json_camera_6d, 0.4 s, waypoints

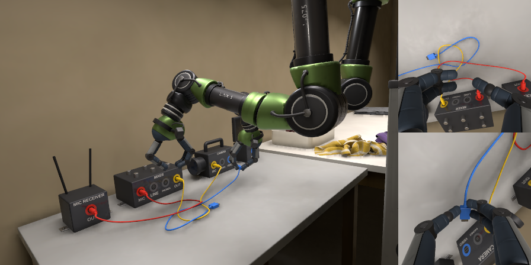R 152 125 1026, -30 92 23, -95 -27 -18, 11, tips 0 -15 144, 12 11 146, -12 15 146. L -76 103 775, 8 98 18, -92 14 -37, 24, tips 0 21 130, 12 -20 130, -12 -20 131. Base. Camera 385, -7 -98 -18
{"right": {"position": [0.152, 0.125, 1.026], "rotation": [0.102, 0.273, -0.957, -0.947, -0.268, -0.177], "gripper": 0.011, "thumb": [0.000, -0.015, 0.144], "index": [0.012, 0.011, 0.146], "middle": [-0.012, 0.015, 0.146]}, "left": {"position": [-0.076, 0.103, 0.775], "rotation": [0.389, 0.135, -0.911, -0.918, 0.138, -0.371], "gripper": 0.024, "thumb": [0.000, 0.021, 0.130], "index": [0.012, -0.020, 0.130], "middle": [-0.012, -0.020, 0.131]}, "base": [0.000, 0.000, 0.000]}

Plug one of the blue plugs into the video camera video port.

{"right": {"position": [0.178, 0.107, 1.078], "rotation": [0.529, 0.261, -0.807, -0.840, 0.023, -0.543], "gripper": 0.000, "thumb": [0.000, 0.003, 0.135], "index": [0.012, -0.002, 0.140], "middle": [-0.012, -0.002, 0.140]}, "left": {"position": [-0.076, 0.104, 0.775], "rotation": [0.389, 0.135, -0.911, -0.918, 0.138, -0.371], "gripper": 0.024, "thumb": [0.000, 0.021, 0.130], "index": [0.012, -0.019, 0.130], "middle": [-0.012, -0.020, 0.131]}, "base": [0.000, 0.000, 0.000]}
